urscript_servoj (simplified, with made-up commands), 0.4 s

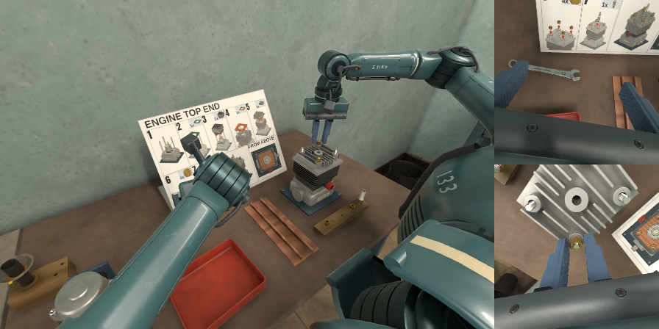R joints 109 31 -97 95 -73 92 -83, 462 -112 184, 0 0 -100, 55 84 0, 19. L joints 113 82 -103 139 -115 64 54, 432 267 183, 69 -13 -71, -18 -98 1, 110. Torso joints 361. Base. Camera 70 389 525, 69 -43 -58, -54 -84 -2
right: servoj([1.9101, 0.5416, -1.6868, 1.6615, -1.2773, 1.6056, -1.4531])
right: rq_move(210)
left: servoj([1.9722, 1.4353, -1.7974, 2.4278, -2.0096, 1.1206, 0.9392])
left: rq_move(0)
set_torso([0.361])
set_base([0.000, 0.000, 0.0000])

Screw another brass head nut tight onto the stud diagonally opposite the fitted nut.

right: servoj([1.8587, 0.5458, -1.6189, 1.6617, -1.3156, 1.6485, -2.3012])
right: rq_move(235)
set_base([0.000, 0.000, 0.0001])
